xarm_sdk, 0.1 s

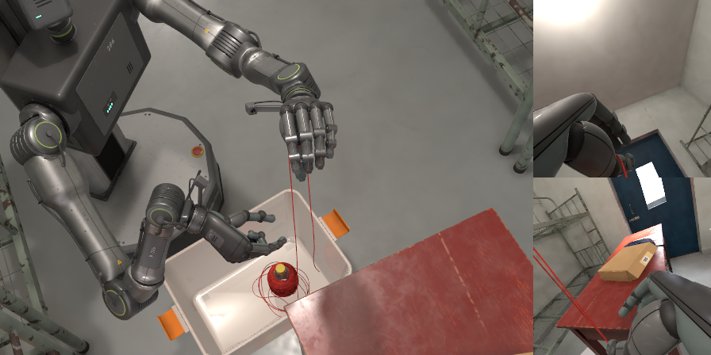R 713 -295 978, 59 60 -53, 71 -71 -2, 23, tips 18 27 148, 18 84 149, 7 52 88, -12 47 78, -25 47 70. L 793 -299 1332, 42 -90 -10, -7 8 -99, 13, tips 18 -40 148, 25 -71 149, 5 -72 149, -15 -72 145, -33 -75 130. Camera 1009 -769 2321, -24 39 -89, 93 35 -9
right.set_servo_cartesian([712.9, -294.7, 977.9, -178.0, -57.7, 43.3])
right.set_gripper_position(169)
right.move_thumb(17.9, 27.4, 148.0)
right.move_index(18.1, 84.4, 149.4)
right.move_middle(7.0, 51.5, 88.0)
right.move_ring(-11.7, 47.4, 78.5)
right.move_little(-25.0, 46.7, 70.5)
left.set_servo_cartesian([793.4, -299.0, 1331.8, -95.8, -1.9, -154.5])
left.set_gripper_position(100)
left.move_thumb(17.5, -40.1, 148.1)
left.move_index(24.8, -71.1, 149.2)
left.move_middle(5.0, -71.6, 149.1)
left.move_ring(-14.7, -72.1, 144.9)
left.move_little(-32.8, -74.7, 130.3)

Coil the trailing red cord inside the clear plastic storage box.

right.set_servo_cartesian([715.2, -295.8, 1004.6, -179.4, -58.1, 44.5])
right.set_gripper_position(171)
right.move_thumb(17.9, 27.5, 148.0)
right.move_index(17.7, 84.6, 149.2)
right.move_middle(6.9, 51.7, 88.3)
right.move_ring(-11.8, 47.4, 78.0)
right.move_little(-25.5, 47.0, 70.1)
left.set_servo_cartesian([793.3, -298.9, 1331.6, -95.9, -1.9, -154.5])
left.set_gripper_position(99)
left.move_thumb(17.3, -40.1, 148.1)
left.move_index(24.8, -71.3, 149.3)
left.move_middle(5.0, -71.4, 149.3)
left.move_ring(-14.7, -72.2, 144.8)
left.move_little(-32.7, -74.7, 130.2)
